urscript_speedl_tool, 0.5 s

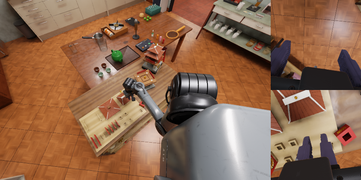R -43 830 405, 1 100 0, 86 -1 52, 20. L -244 744 -510, 0 100 0, 18 0 98, 94. Base. Head -80 60. Camera 1772, 0 87 50, 100 0 0

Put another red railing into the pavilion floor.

speedl(in_tool([-0.084, -0.223, 0.018, -0.01, 0.01, -0.08]), a=5) # right
rq_move(202) # right
speedl(in_tool([0.000, 0.000, 0.000, 0.00, 0.00, 0.00]), a=5) # left
rq_move(0) # left
set_base([0.000, 0.000, 0.000])
set_head([0.00, 0.00])
